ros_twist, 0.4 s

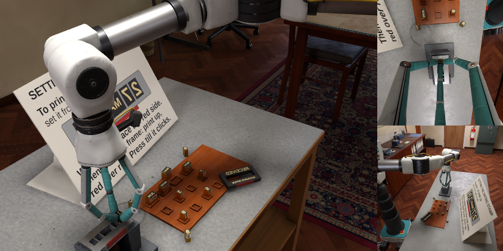R 546 157 108, -4 -5 -100, -73 69 -1, 6, tips 0 -12 199, 12 7 199, -3 2 198. Base. Camera 190 571 650, 37 -75 -55, -89 -45 0

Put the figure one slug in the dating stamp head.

twist: {linear: {x: -0.001, y: 0.000, z: -0.001}, angular: {x: 0.00, y: 0.00, z: 0.00}}
gripper: {position: 0.000}
thumb: {thumb_x: 0.000, thumb_y: -0.009, thumb_z: 0.002}
index: {index_x: 0.010, index_y: 0.008, index_z: 0.003}
middle: {middle_x: -0.009, middle_y: 0.004, middle_z: 0.003}
cmd_vel: {linear: {x: 0.000, y: 0.000}, angular: {z: 0.000}}
